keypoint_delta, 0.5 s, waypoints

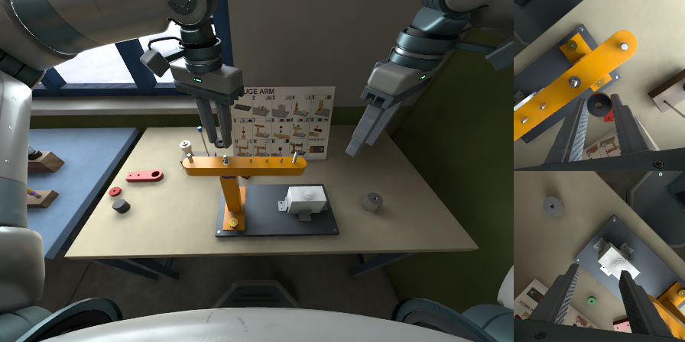R 240 261 297, 0 100 0, -82 0 -57, 57. L -92 278 335, 0 100 1, -89 -1 45, 33. Base. Head 0 50. Camera 565, 0 77 64, 100 0 0

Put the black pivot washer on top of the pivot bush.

R500500500500500501500501501 L521488473509501493493501502 B500500500 E500500
